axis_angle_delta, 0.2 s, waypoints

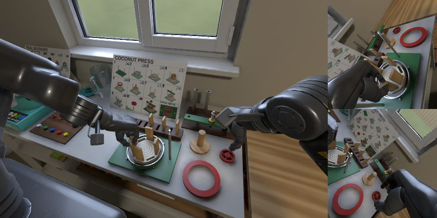R 415 -285 958, 0 0 -100, 90 44 0, 21, tips 15 22 124, 15 72 125, 6 43 74, -10 40 66, -21 39 60. L 387 27 848, 1 2 -100, -76 65 1, 0, tips 16 -34 124, 17 -55 126, 6 -44 66, -10 -41 59, -21 -41 53. Base. Camera 112 -221 1288, 71 29 -64, 35 -94 -4

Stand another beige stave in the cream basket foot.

right position: 0.0 0.0 0.0; gripper: 2.1; thumb: 0.0 -0.1 0.0; index: 0.0 0.0 0.0; middle: 0.0 0.1 0.0; ring: 0.0 0.0 -0.1; little: 0.0 0.0 -0.1
left position: 0.1 0.0 0.3; gripper: 0.2; thumb: 0.0 0.2 0.0; index: 0.0 0.0 0.0; middle: 0.0 0.0 0.0; ring: 0.0 0.0 0.1; little: 0.0 0.1 0.1
base: 0.0 0.0 0.0
